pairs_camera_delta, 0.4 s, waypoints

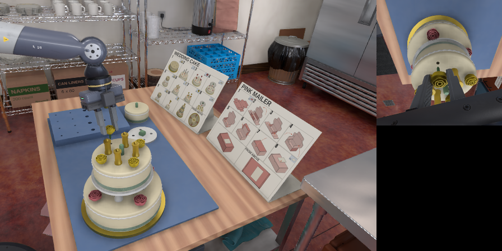R -232 8 818, 10 93 36, 73 -31 61, 27. Base. Camera 1502, 9 -84 -53

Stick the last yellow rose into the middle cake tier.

position x=+1 y=+2 z=+1 rotation rx=+0.0 ry=-0.1 rz=-0.2 grip=-27 | base forward=+0 left=+0 turn_left=+0.0
